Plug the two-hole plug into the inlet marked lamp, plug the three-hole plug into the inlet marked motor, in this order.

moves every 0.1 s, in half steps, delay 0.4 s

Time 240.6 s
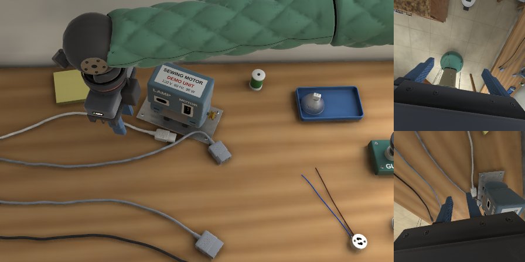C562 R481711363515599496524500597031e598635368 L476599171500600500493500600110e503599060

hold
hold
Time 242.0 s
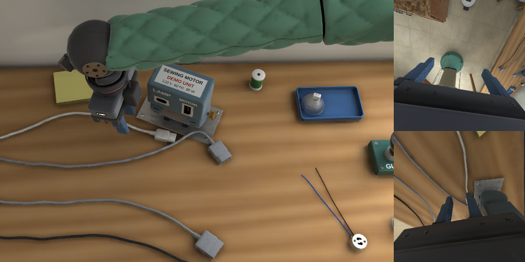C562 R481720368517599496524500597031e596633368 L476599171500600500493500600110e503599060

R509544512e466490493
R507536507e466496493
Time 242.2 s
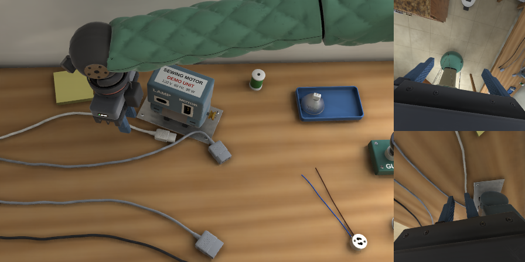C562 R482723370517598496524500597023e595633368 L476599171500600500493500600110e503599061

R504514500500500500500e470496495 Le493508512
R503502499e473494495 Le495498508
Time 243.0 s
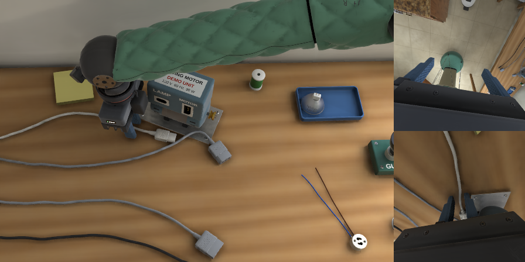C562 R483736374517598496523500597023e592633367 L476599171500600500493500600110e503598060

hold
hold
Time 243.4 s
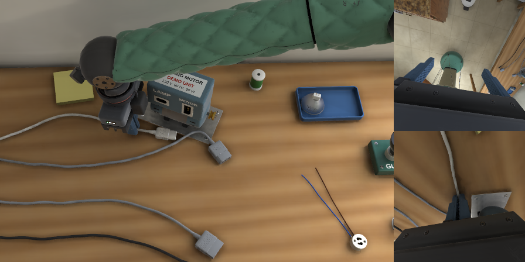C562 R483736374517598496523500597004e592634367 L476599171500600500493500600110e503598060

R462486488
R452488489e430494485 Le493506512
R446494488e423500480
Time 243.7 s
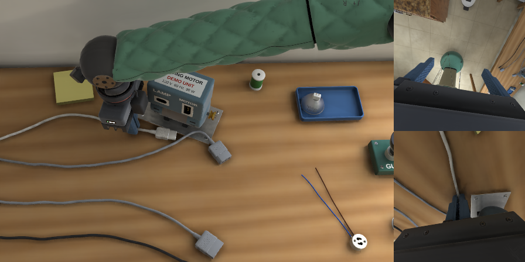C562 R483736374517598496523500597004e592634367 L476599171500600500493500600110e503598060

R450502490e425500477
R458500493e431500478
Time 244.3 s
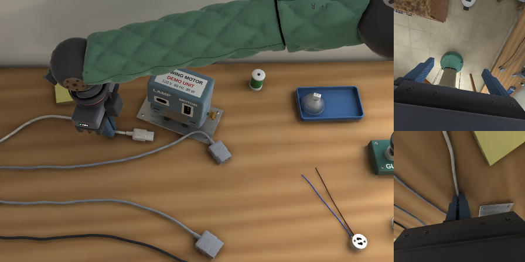C562 R470735371517598496523500597004e579632365 L476599171500600500493500600110e503599061

R503492499500498500509
R508478498499498497500
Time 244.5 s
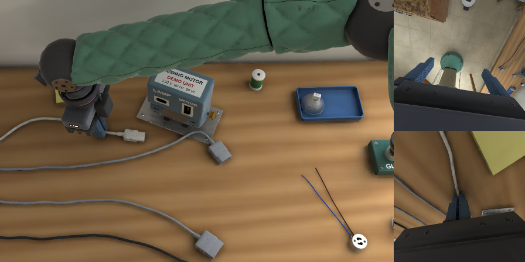C562 R467736371517598496523500597004e576632364 L476599171500600500493500600110e503599061

R518462497499496494514
R539450494498490487500
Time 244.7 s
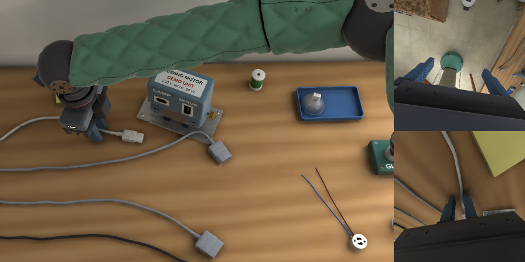C562 R466736371517599497523499597020e575632363 L476599171500600500493500600110e503599060

R559448492497484482507
R566458492497484479500
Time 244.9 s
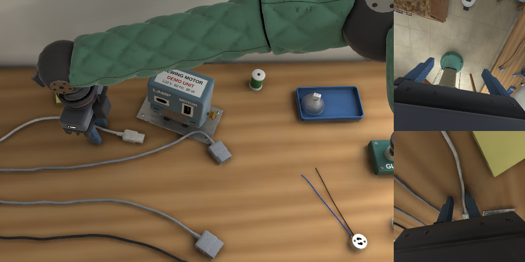C562 R466735371517599497522499597029e575632363 L477599171500600500493500600110e503599061

R561470493497484479500
R538484495 L502498497
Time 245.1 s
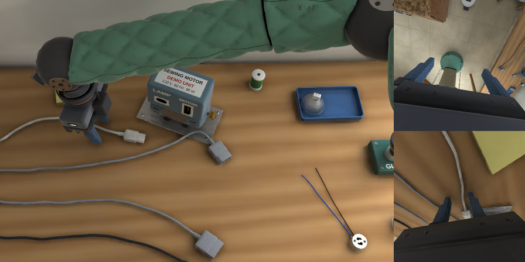C562 R468732371518598497521499598043e577632364 L476599171500600500493500600110e503599061

R515492498499496494500
hold
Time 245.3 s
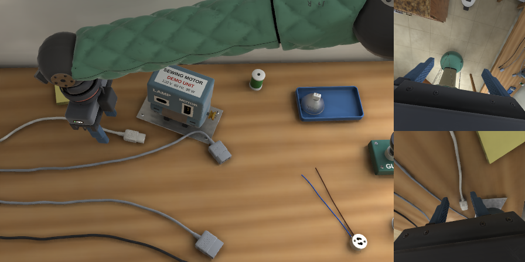C562 R473728370524597497516499599050e580632365 L476599171500600500493500600110e503599061

hold
R505512496501508498496
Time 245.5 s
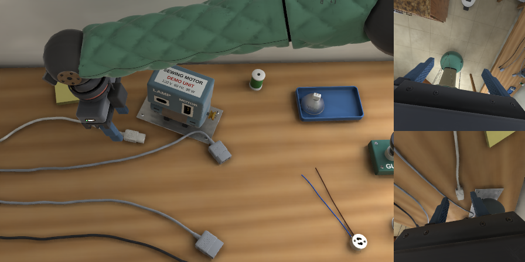C562 R479724370531595497510500599050e583632366 L477599171500600500493500600110e503599061

R509528496501514498493
R509540496500516500500
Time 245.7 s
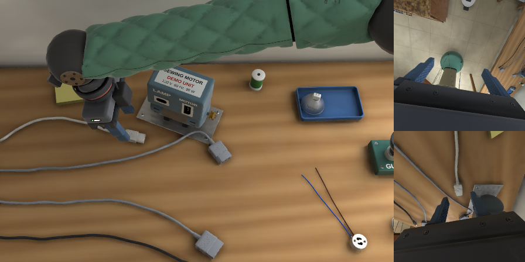C562 R481724370533594497508500600050e584632366 L476599171500600500493500600110e503599061

R508540498500514500500
R507532497
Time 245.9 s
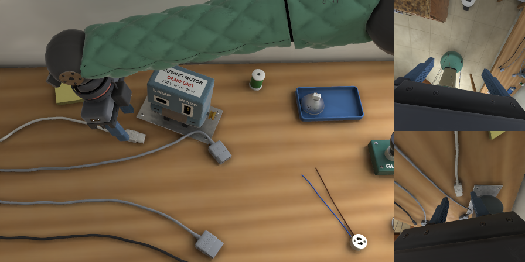C562 R481724370534594497508500600050e584632366 L476599171500600500493500600110e503599061

R504520498500504500500
R504508498
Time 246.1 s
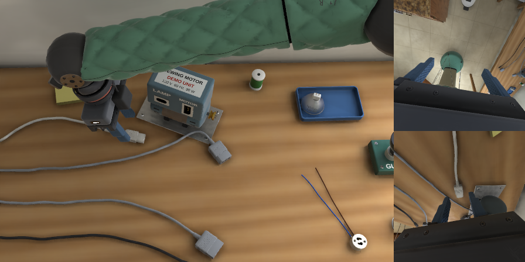C562 R481727369534594496513499599043e583632366 L476599171500600500493500600110e503599061

hold
hold
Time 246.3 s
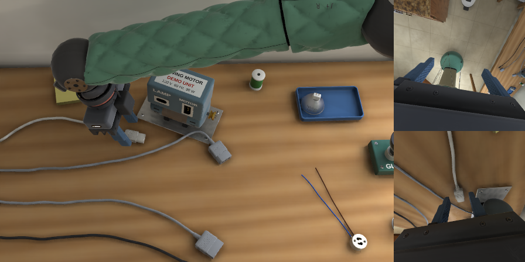C562 R482732369534594494518500598043e582633365 L476599171500600500493500600110e503599061

R501494498500500500460
R501496498500500500460
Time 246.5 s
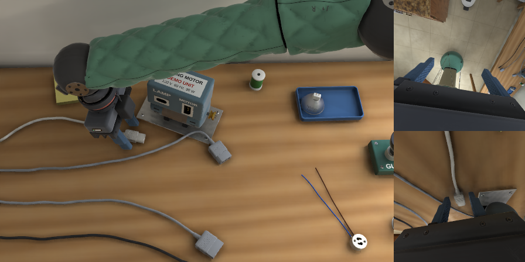C562 R482735369534594493520500598043e581633365 L476599171500600500493500600110e503599060

R501496498500500500460
R503496499500500500470
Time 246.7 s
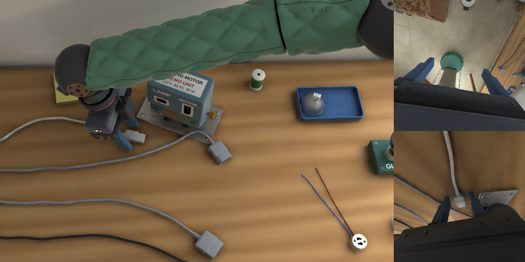C562 R482735369534594493520500598043e581633365 L476599171500600500493500600110e503599060

hold
hold
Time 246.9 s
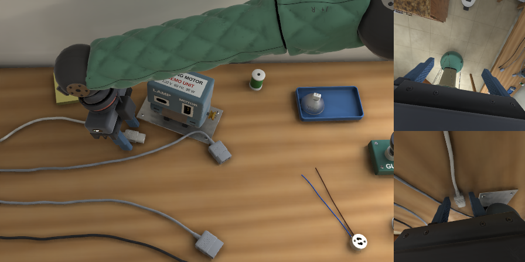C562 R482735369534594493520500598043e581633365 L476599171500600500493500600110e503599060

hold
hold
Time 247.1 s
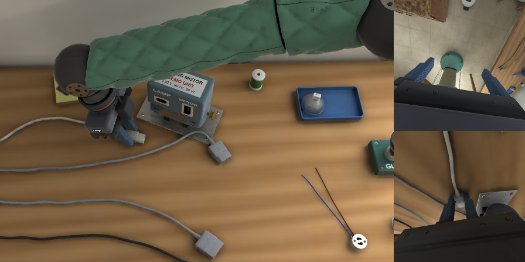C562 R482735369534594493520500598021e581633365 L476599171500600500493500600110e503599060

hold
R502496497
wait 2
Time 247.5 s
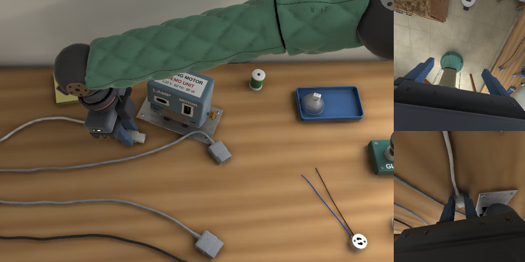C562 R482735369534594493520500598021e581633365 L476599171500600500493500600110e503599060

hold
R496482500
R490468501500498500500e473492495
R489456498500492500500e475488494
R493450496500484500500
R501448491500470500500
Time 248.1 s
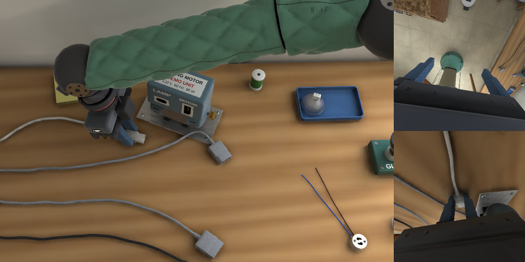C562 R482735369534594493520500598021e581633365 L476599171500600500493500600110e503599060

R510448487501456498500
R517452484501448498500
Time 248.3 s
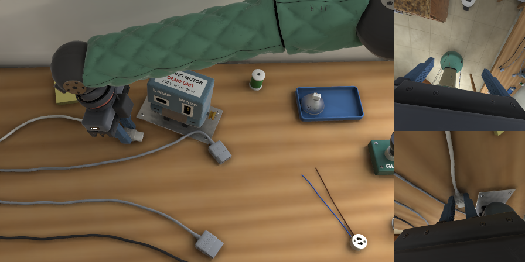C562 R481733369534594493520500598021e580633365 L476599171500600500493500600110e503599060

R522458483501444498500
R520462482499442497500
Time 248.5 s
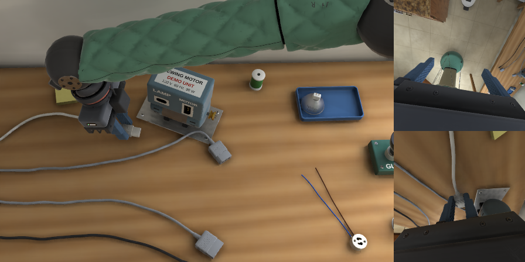C562 R480728369534594495515500599022e581632365 L476599171500600500493500600110e503599060

R520464482499440497500
R519470481501440498500
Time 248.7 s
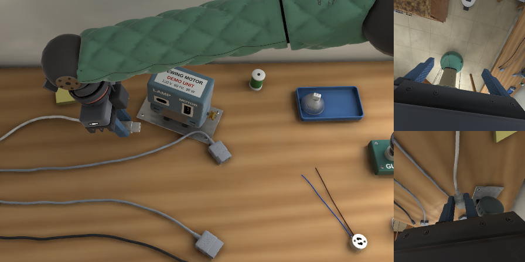C562 R480723368535594500500500600022e583632365 L476599171500600500493500600110e503599060

R519476481501442498500
R520482479501442498500
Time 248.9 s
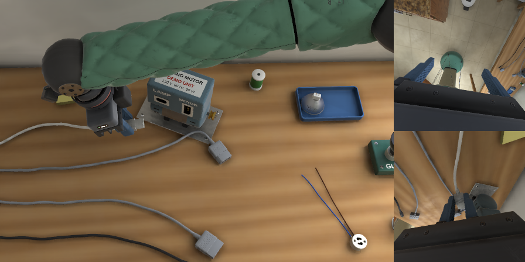C562 R482719367535594507481500598021e586632366 L476599171500600500493500600110e503599060

R519486481501442498500
R519488481501444498500
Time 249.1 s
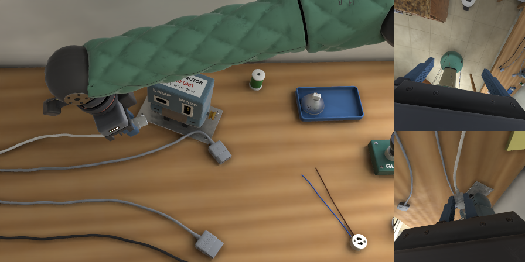C562 R484716365533593515459500591021e589632367 L476599171500600500493500600110e503599060

R516490482501446498500
R513494482500452500500
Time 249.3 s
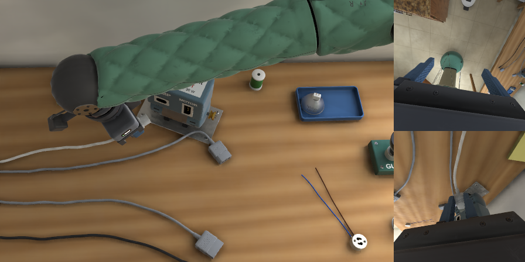C562 R486714363529593522441500581021e593633367 L476599171500600500493500600110e503599061

R511496486500464500500
R508496491500480500500
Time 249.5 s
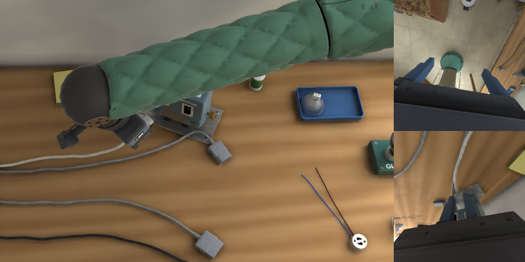C562 R488713361525593528426500567021e596633368 L476599171500600500493500600110e503599061

hold
hold
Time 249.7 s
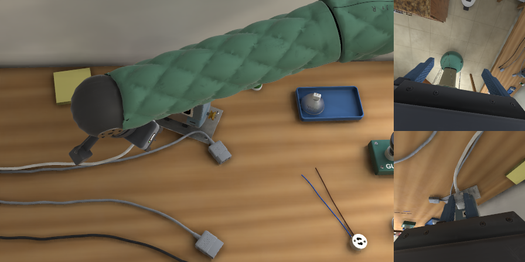C562 R489712359520593532414500551021e600634368 L476599171500600500493500600110e503599061

R504496505493500503500
R508496514487500506500e514508500
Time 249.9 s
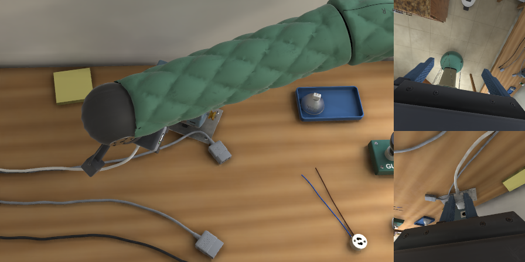C562 R490712358515593535408500539021e603634369 L476599171500600500493500600110e503599061

R511494523480500509500e526516500
R512494526475500510500
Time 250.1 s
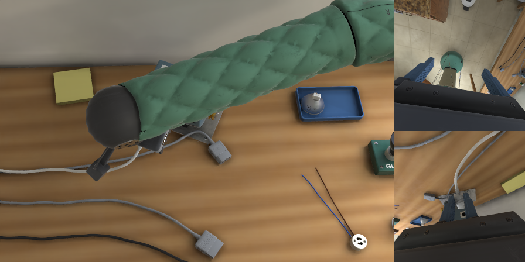C562 R490712358514593535407500536021e603635369 L476599171500600500493500600110e503599061

R514494527478500510500 L504496498
R514496527481500507500
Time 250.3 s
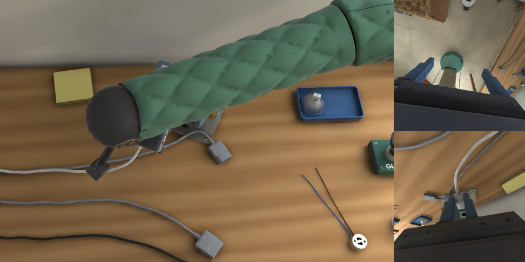C562 R490712358513593534407500535021e604635369 L476599171500600500493500600110e503599061

R510494525488498504500
R509494520
